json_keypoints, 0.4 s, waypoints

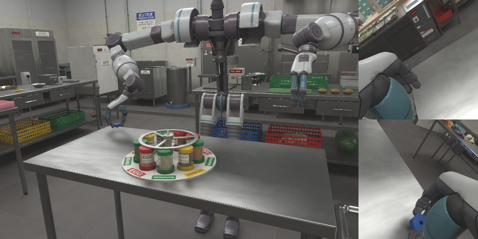R 414 -486 34, 1 0 -100, 55 -83 1, 29, tips 22 34 152, 31 82 154, 6 84 154. L 578 439 249, 1 0 -100, -100 0 -1, 75, tips 21 -11 153, 30 -105 155, 6 -106 155. Base. Camera 1666 423 445, -89 -37 -25, -38 92 -3
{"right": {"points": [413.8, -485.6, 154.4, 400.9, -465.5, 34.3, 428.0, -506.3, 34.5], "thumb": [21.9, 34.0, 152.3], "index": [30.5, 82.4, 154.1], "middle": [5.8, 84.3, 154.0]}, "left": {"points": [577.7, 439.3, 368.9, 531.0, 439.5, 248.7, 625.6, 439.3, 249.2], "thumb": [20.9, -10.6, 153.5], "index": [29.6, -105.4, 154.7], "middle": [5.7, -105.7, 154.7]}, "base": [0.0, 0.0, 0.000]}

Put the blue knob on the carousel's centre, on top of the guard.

{"right": {"points": [456.2, -421.7, 186.5, 444.1, -410.8, 66.4, 469.7, -433.4, 66.7], "thumb": [22.9, 53.2, 147.2], "index": [29.7, 68.5, 150.1], "middle": [5.7, 76.2, 151.8]}, "left": {"points": [577.7, 439.6, 368.4, 530.8, 439.8, 248.2, 625.7, 439.6, 248.7], "thumb": [21.0, -10.3, 153.4], "index": [29.6, -105.6, 154.7], "middle": [5.7, -105.9, 154.7]}, "base": [0.0, 0.1, 0.000]}
